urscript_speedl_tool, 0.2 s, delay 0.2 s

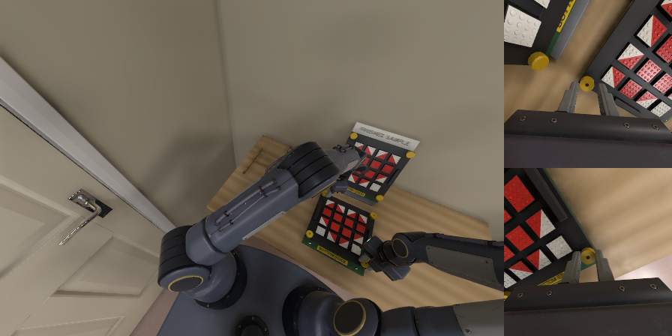R 391 679 104, 0 100 0, 56 0 -83, 23. L 320 662 376, 0 100 0, -3 0 -100, 32. Base. Camera 1546, 0 80 60, 100 0 0

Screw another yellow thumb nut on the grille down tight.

speedl(in_tool([0.000, 0.000, 0.000, 0.00, 0.00, 0.00]), a=5) # right
rq_move(221) # right
speedl(in_tool([-0.002, -0.002, 0.033, 0.00, 0.00, 0.00]), a=5) # left
rq_move(181) # left
set_base([0.000, 0.000, 0.00])
